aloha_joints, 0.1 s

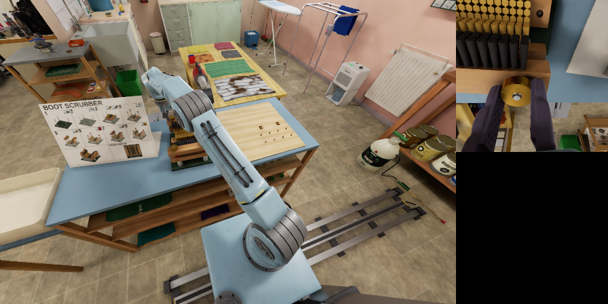R joints -22 58 -5 46 -22 90 -21, 706 238 145, 1 0 -100, -22 98 0, 28. Torso joints 485. Base. Head -19 52. Camera 11 160 666, 59 -20 -78, -32 -95 0
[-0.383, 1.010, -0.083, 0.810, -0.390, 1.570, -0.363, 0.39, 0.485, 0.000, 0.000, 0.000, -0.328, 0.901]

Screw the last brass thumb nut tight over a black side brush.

[-0.393, 1.021, -0.119, 0.788, -0.367, 1.587, -0.212, 0.00, 0.485, 0.000, 0.000, 0.000, -0.329, 0.900]
